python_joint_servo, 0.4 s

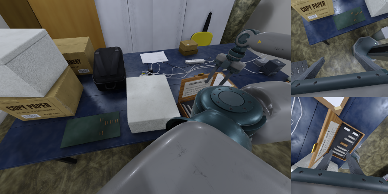R joints 80 129 -89 112 -74 83 -100, 148 -667 986, 4 21 -98, -99 16 0, 58. L joints 107 94 -83 136 108 -90 -1, 372 414 1114, 21 -21 -95, -71 -70 0, 128. Torso joints 730. Base. Head -45 52. Camera 104 -53 1449, 44 -44 -78, -70 -71 0
right.servo_j([1.392, 2.253, -1.554, 1.958, -1.295, 1.444, -1.741])
right.gripper.move(0.058)
left.servo_j([1.866, 1.648, -1.440, 2.375, 1.877, -1.572, -0.019])
left.gripper.move(0.128)
torso.move(0.730)
base.move(0.000, 0.000, 0.000)
head.move(-0.779, 0.901)

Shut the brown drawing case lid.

right.servo_j([1.371, 2.095, -1.383, 1.955, -1.352, 1.650, -2.291])
left.servo_j([1.865, 1.649, -1.442, 2.376, 1.875, -1.569, -0.020])
torso.move(0.732)
head.move(-0.776, 0.899)
